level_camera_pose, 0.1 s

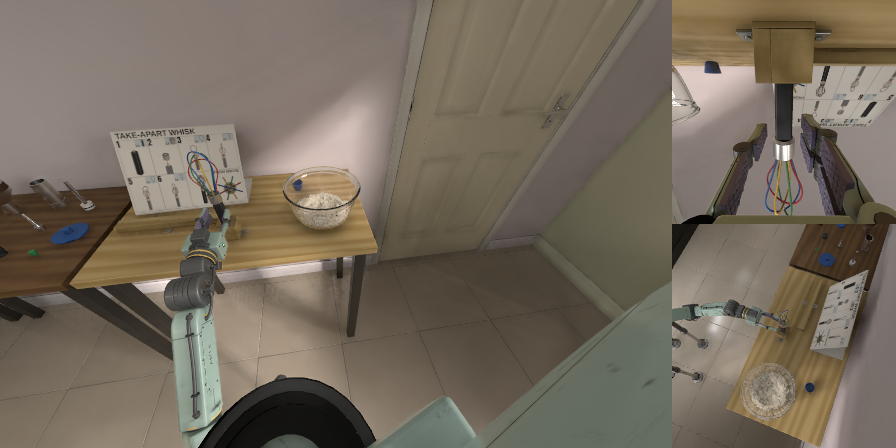R -345 428 487, -16 0 99, -99 0 -16, 42. Base. Camera 542, 0 69 73, 100 0 0
R414607372484500599401500484042 B500500500

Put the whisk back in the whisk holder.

R415605361485500599401500485042
